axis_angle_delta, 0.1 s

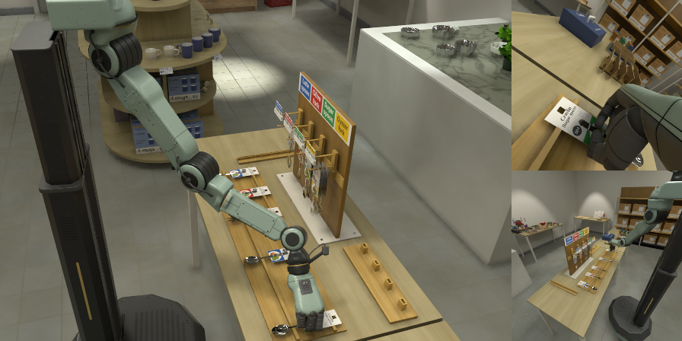R 572 -472 18, 1 -3 -100, 8 -100 3, 0, tips 22 44 128, 25 68 130, 8 52 85, -13 48 76. Base. Camera 227 -1398 1201, 15 82 -55, 99 -17 2

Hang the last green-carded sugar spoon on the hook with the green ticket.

position: 0.0 0.2 1.1; rotation: 0.65 -0.76 0.02 0.3; thumb: 0.1 0.6 -0.3; index: 0.1 -0.6 -0.2; middle: 0.0 0.0 -0.3; ring: 0.0 0.0 -0.2
base: 0.0 0.0 0.0
